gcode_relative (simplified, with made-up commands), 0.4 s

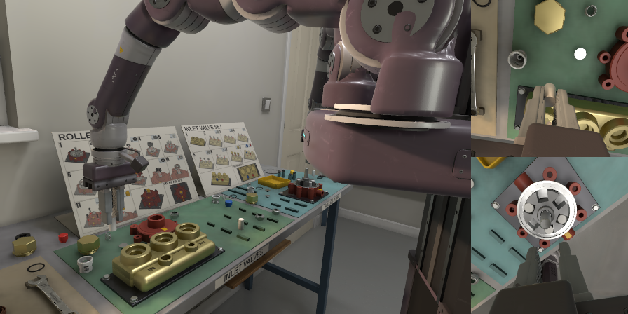R 133 -589 152, 0 -1 -100, -79 -62 1, 24. L 548 62 111, 0 1 -100, -38 -92 0, 14. Base. Camera 138 557 378, 26 -95 -20, -96 -27 5

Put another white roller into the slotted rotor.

T1 G91 G1 X0.3 Y1.6 Z0.9
T2 G91 G1 X0.3 Y1.1 Z-0.3 A0.0 B0.0 C0.0 S0.3
M100 (base) -8.4 -19.7 0.0
